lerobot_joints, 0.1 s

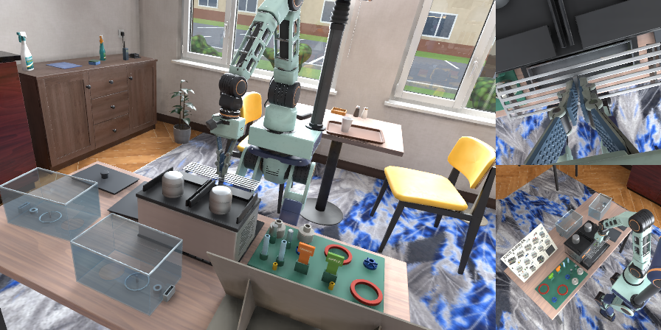R joints 3 15 -11 131 8 29 -20, 393 -79 193, 9 0 -100, 0 -100 0, 5. Torso joints 347. Base. Camera 1285 311 691, -85 -29 -44, -37 92 11
{"j1.pos": 3.4, "j2.pos": 14.7, "j3.pos": -10.6, "j4.pos": 131.5, "j5.pos": 7.7, "j6.pos": 29.3, "j7.pos": -19.9, "grip.pos": 4, "t1.pos": 347.5, "forward.pos": 0.0, "left.pos": 0.0, "turn_left.pos": 0.0}

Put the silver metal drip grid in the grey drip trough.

{"j1.pos": 4.5, "j2.pos": 18.5, "j3.pos": -9.4, "j4.pos": 132.6, "j5.pos": 9.6, "j6.pos": 24.3, "j7.pos": -21.7, "grip.pos": 0, "t1.pos": 347.6, "forward.pos": 0.0, "left.pos": -0.3, "turn_left.pos": 0.0}
